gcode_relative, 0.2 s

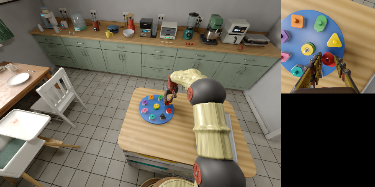R 700 201 126, 1 0 -100, 45 -89 1, 38. Base. Camera 55 221 915, 62 22 -75, 33 -94 0

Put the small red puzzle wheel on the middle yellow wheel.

G91 G1 X-11.0 Y42.0 Z-1.9 A-0.1 B0.0 C3.7 S30.2
